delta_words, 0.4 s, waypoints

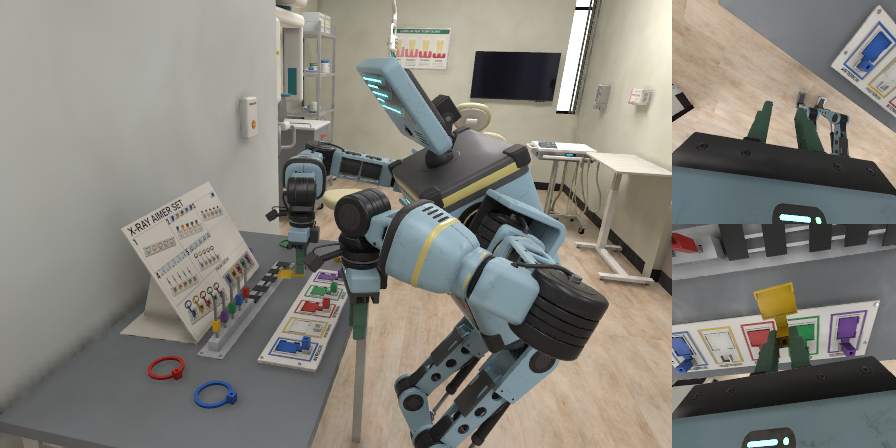R -78 509 1088, -1 100 1, 11 -1 99, 15. L 48 432 687, 0 100 -1, -12 0 99, 32. Base. Camera 605, 1 33 94, 100 -3 0

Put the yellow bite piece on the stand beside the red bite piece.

R right 41 down 17 near 133 cw 5 close 15 L right 0 tipaway 0 B500500500
